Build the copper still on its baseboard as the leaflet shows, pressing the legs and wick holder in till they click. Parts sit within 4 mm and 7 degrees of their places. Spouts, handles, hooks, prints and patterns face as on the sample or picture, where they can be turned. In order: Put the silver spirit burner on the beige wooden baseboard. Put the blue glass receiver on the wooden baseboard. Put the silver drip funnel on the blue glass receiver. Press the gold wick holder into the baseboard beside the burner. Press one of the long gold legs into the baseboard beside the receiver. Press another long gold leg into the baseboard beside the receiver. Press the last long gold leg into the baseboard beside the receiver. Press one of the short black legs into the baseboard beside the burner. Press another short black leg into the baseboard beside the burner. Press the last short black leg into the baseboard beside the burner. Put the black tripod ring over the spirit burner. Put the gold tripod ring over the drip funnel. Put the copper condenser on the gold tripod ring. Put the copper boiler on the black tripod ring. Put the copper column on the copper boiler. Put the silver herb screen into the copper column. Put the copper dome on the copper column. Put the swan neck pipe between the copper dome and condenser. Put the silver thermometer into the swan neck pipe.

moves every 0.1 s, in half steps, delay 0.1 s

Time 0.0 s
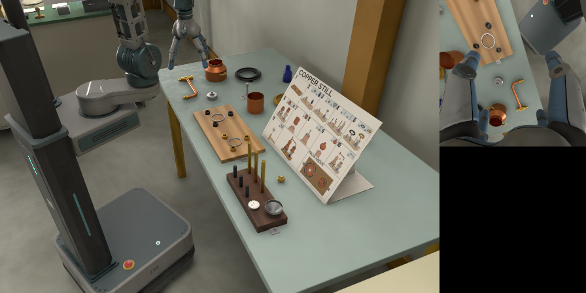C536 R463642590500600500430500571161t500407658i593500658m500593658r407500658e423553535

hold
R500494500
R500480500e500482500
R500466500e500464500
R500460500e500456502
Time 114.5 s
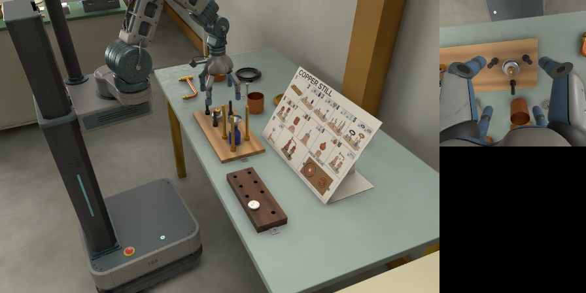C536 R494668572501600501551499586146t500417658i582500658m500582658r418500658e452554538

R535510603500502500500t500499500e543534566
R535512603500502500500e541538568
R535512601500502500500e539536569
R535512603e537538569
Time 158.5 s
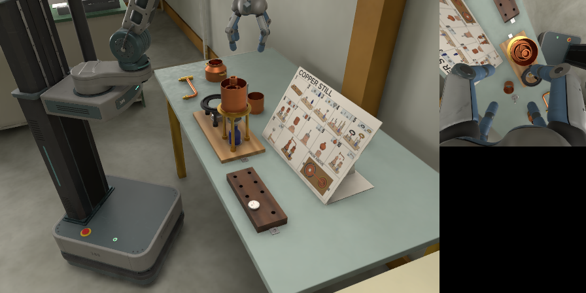C536 R517608534497600500442498582101t500440657i560500657m500560657r440500657e447550541

R481522472501506496500e469492456
R479520474501506496500e470494460
R478516477500506498500e468494462
R476516477500506498500e469494464
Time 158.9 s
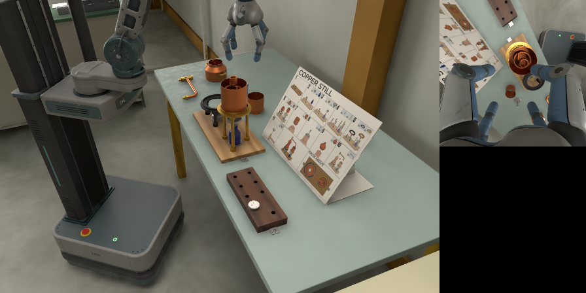C536 R513613528500600501447499585101t500440657i560500657m500560657r440500657e441549533

R474514479500504498500e468494469
R475512483500504498500e471496474
R478512487500504498500e474498478
R481510488e477498481
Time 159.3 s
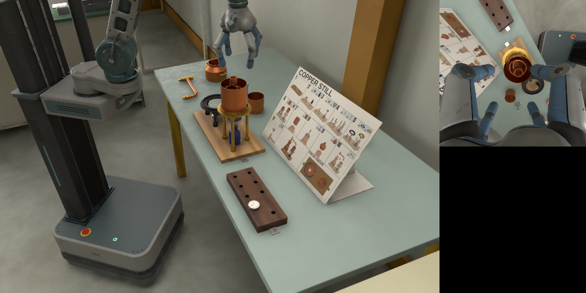C536 R508616524501600500449501586101t500440657i560500657m500560657r440500657e434548527

R483506490500502498500e482498486
R486504493500502500500
R491504496500502500500
hold
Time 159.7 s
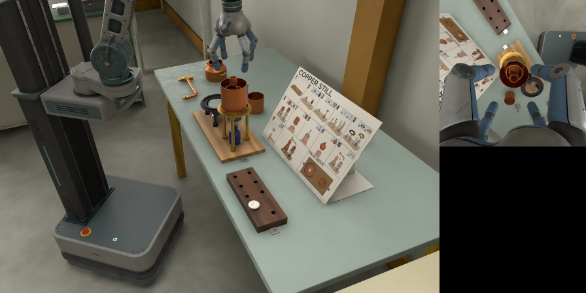C536 R504617522502600500451501587101t500440657i560500657m500560657r440500657e431547525

hold
hold
R496492526500506500500t500489500i511500500m500510500r490500500
R493490555500510500500
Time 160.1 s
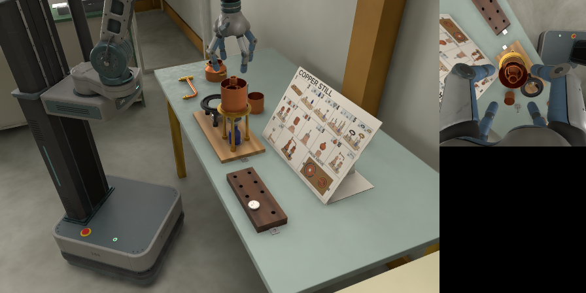C536 R504616525502600500454501589109t500436657i564500658m500564658r437500658e431547526

R490504585500514500500m500509500
R489526599502516500500t500497500i504500500
R487536606502518501500r498500500
R487538606500518502500
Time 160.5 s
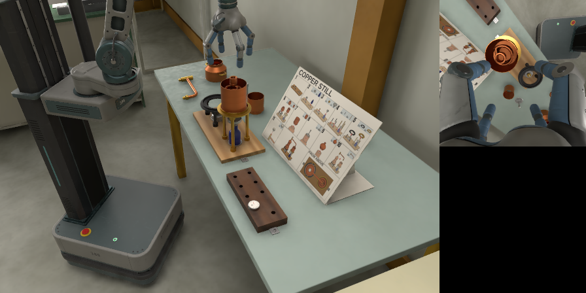C536 R501621543502600500463501593121t500430657i570500657m500570658r431500658e430546533

R487540606500518500500
R487540606502518500500
R486540604502518500500
R486540604500518500500
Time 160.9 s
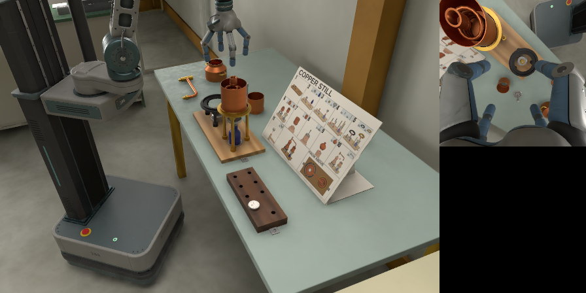C536 R499629566502600500477500597121t500430657i570500657m500570658r430500658e432546542

R487540606500516502500
R486540604502516501500
R488540604502518500500
R486538604502518500500
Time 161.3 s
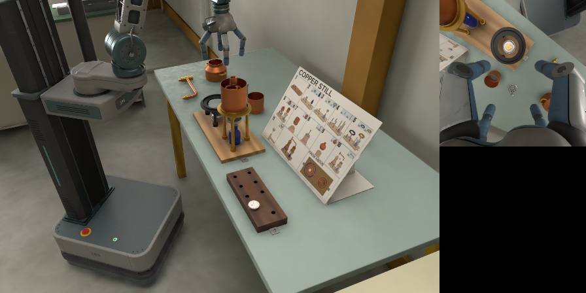C536 R496638589501600500490500599121t500430657i570500657m500570658r430500658e437548554

R487538606500518500500
R488540604500518500500
R488540604502518500500
R486540604502518500500
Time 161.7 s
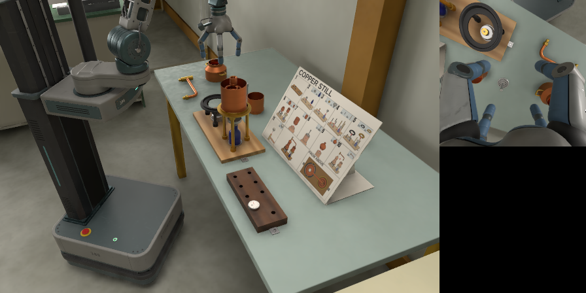C536 R493647611501600500503500600121t500430657i570500657m500570658r430500658e442552569

R486540604502518500500
R487540606502516500500
R486540604502516500500
R488540604500518500500
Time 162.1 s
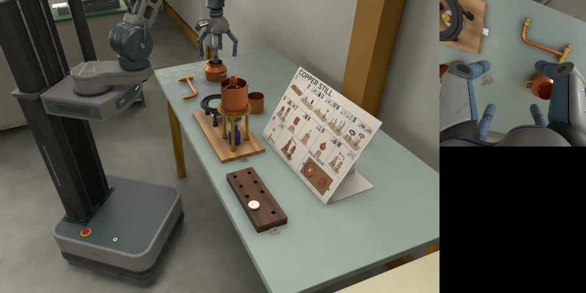C536 R490655634500600500516500599121t500430657i570500657m500570657r430500658e446558586

R488540604500518500500e513548577
R488540604502518500500
R486538596502516500500
R488538587502514500500
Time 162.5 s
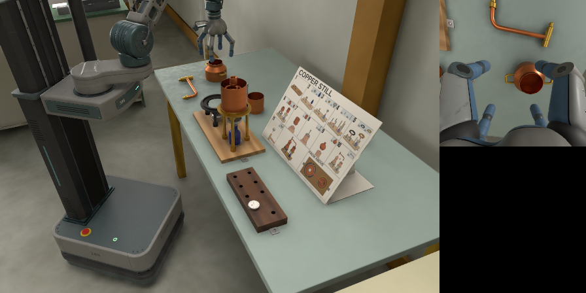C536 R487664656500600500529501596121t500430657i570500657m500570657r430500658e448569603

R491542566502512500500
R495540540501508498500
R500524516501504498500
hold
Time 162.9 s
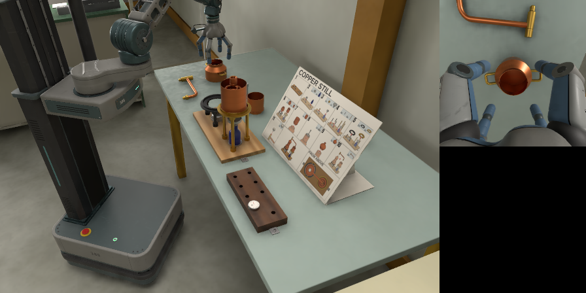C536 R486672666500600500536500593121t500430657i570500657m500570657r430500658e448576612

hold
hold
R500526500
R500554500500500502500
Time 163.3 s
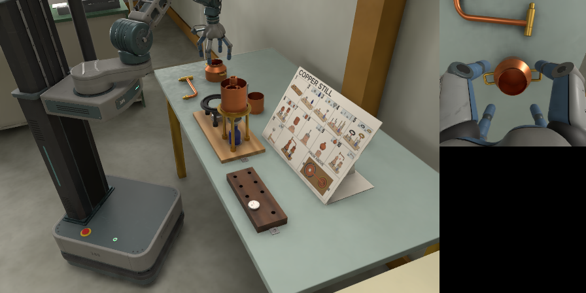C536 R486673666501600500536500593121t500430657i570500657m500570657r430500658e449577612

R500568500
R500566498
R500554498
R500540500
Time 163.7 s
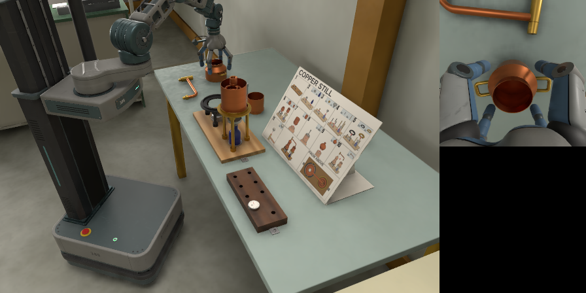C536 R486687665499600500536500593121t500430657i570500657m500570657r430500658e451584615

R500520502
R500506500
hold
hold
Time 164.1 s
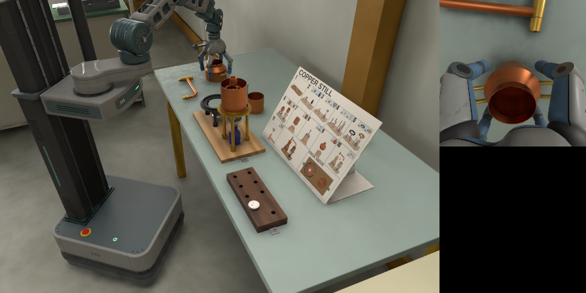C536 R486690666500600500536500593121t500430657i570500657m500570657r430500658e451585616

Rt500506500i495500500m500495500r505500500
hold
Ri495500500m500495500
Rt500505500i495500500m500495500r505500500
Rt500505500i495500500m500495500r505500500
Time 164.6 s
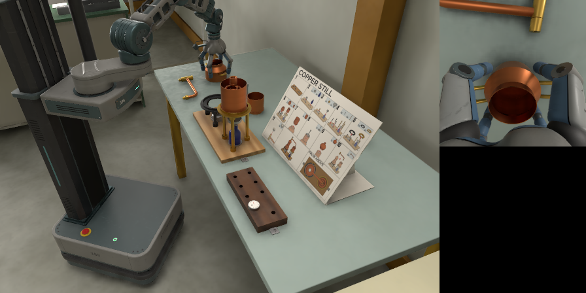C536 R486690666500600500536500593110t500436657i565500657m500565657r435500658e451585616

Rt500505500i495500500m500495500r505500500
Rt500505500i495500500m500495500r505500500
Rt500500501i495500500m500499500r505500500
Rt500501500i499500500r501500500
Rt500507499i490500499m500489499r510500499
Rt500515498i480500498m500479498r520500498
Rt500519498i472500496m500471496r528500496
Rt500518498
hold
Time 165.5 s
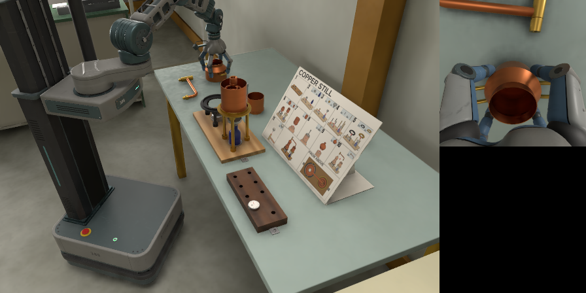C536 R486690666500600500536500593100t500441657i559500657m500560657r440500657e451585616

hold
R501470494500496500500
R500444484500492500500
R500432459500482500500
R500436434500470500500
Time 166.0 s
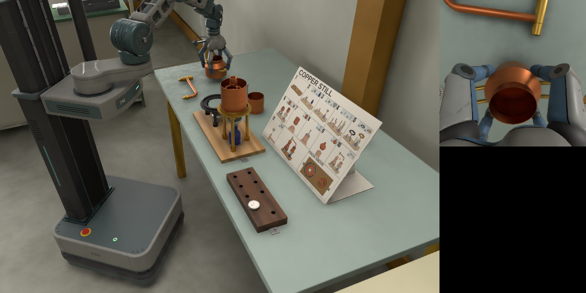C536 R486680660500600500526500597100t500441657i559500657m500560657r440500657e450578611

R502446417500464500500
R503458409498464500500
R502468405498464500500
R502472405498464500500
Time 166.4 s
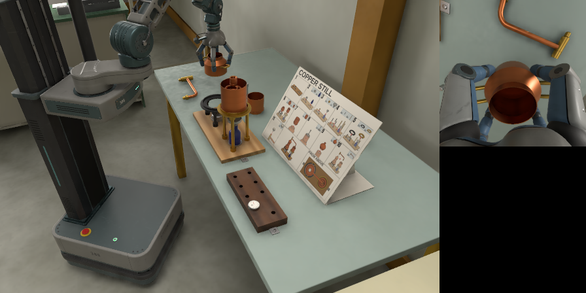C536 R487672643500600500502500600100t500441657i559500657m500560657r440500657e449567596

R502474405500464500500
R502474405500464502500
R502474405499464502500
R502474405498466500500
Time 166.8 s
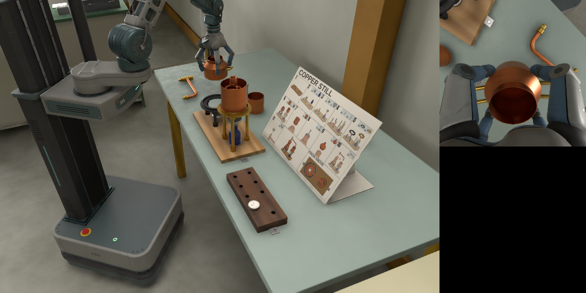C536 R487667623500600500475499597100t500441657i559500657m500560657r440500657e447559580

R502472405498464500500
R502472405498464500500
R502474405500464500500
R502474405500464500500
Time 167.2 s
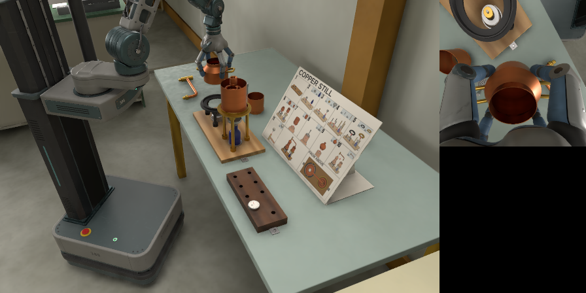C536 R488662600500600500447500585100t500441657i559500657m500560657r440500657e444553565

R502474405498464500500
R502474405498466500500
R502476405500464502500
R502480405500464502500
